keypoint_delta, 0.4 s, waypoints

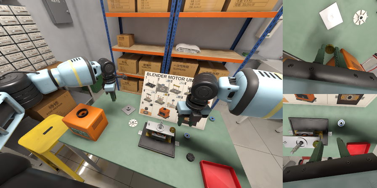R 201 382 247, 1 100 0, 100 -1 -3, 40. L -175 404 446, 0 100 -1, 13 -1 -99, 26. Base. Head 12 40. Camera 1346, 0 64 77, 100 0 0

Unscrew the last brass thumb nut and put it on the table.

R471488493502500518495500483 L471573524488501513512501489 B499500500
